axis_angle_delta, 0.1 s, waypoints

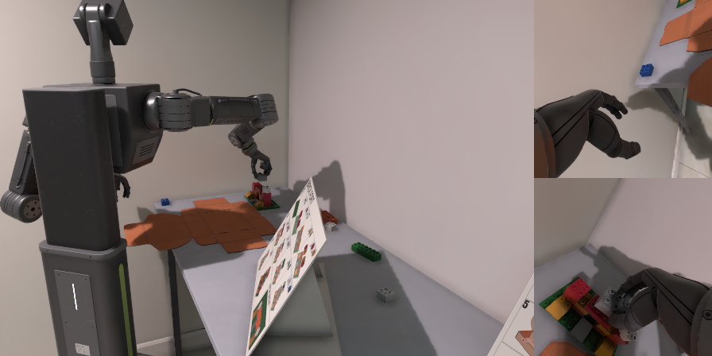R 612 -289 122, -1 0 -100, 65 -76 -1, 27, tips 12 18 104, 20 58 105, 5 58 105, -9 36 47, -18 35 42. L 342 199 68, 0 0 -100, -100 0 0, 49, tips 13 -8 104, 20 -70 106, 5 -70 105, -8 -34 55, -18 -33 50. Base. Camera -956 -765 570, 93 26 -27, 27 -96 0

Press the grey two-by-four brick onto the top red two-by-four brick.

right position: 0.6 -0.2 -2.6; rotation: -0.08 -0.10 -0.99 4.6; gripper: 1.2; thumb: 0.1 1.5 -0.4; index: -0.1 -0.7 -0.2; middle: 0.0 -0.7 -0.3; ring: 0.0 0.0 0.0; little: 0.1 -0.1 0.1
left position: -0.1 -0.1 0.0; rotation: 0.26 -0.25 0.93 0.8; gripper: 4.9; thumb: 0.0 0.0 0.0; index: -0.1 0.0 0.0; middle: 0.1 -0.1 0.0; little: 0.0 0.0 0.0
base: 0.0 0.0 0.0
